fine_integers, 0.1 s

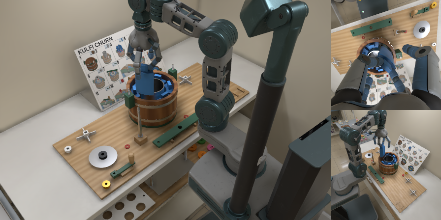R 508 121 315, 0 0 -100, 81 59 0, 26, tips 0 -21 157, 70 0 158, 0 24 157, -70 0 157. Base. Camera -372 686 1039, 59 -44 -68, -60 -80 0
50831,12111,31507,14198,28003,4,2577,0,-2105,15726,6961,0,15791,0,2373,15745,-7030,0,15734,0,0,0

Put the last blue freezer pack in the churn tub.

50816,12011,30597,14197,28000,9,1067,0,-474,14968,6946,0,15800,0,-336,14196,-6981,0,15777,9,1,2
